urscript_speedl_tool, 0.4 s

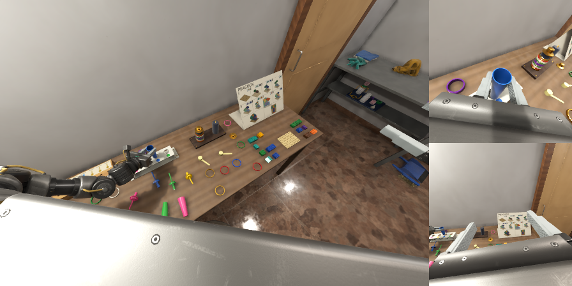R 441 231 227, -41 7 91, 88 -24 41, 110. L -351 666 421, 21 45 87, 97 -2 -22, 34. Base. Head 8 55. Camera 816, 0 82 57, 100 0 0

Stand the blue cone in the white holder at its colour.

speedl(in_tool([0.000, 0.000, 0.000, 0.00, 0.00, 0.00]), a=5) # right
rq_move(0) # right
speedl(in_tool([0.002, -0.005, 0.016, 0.01, 0.04, 0.01]), a=5) # left
rq_move(183) # left
set_base([0.000, 0.000, 0.000])
set_head([0.00, 0.00])
